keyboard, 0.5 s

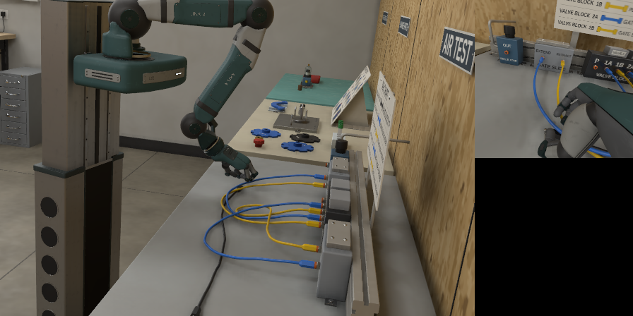R 60 549 1636, 21 85 47, 90 1 -43, 14, tips 17 27 107, 17 67 108, 6 43 74. Base. Camera 582, 2 28 96, 100 -9 0

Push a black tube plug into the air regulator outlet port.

> a2 f30 s2 x1
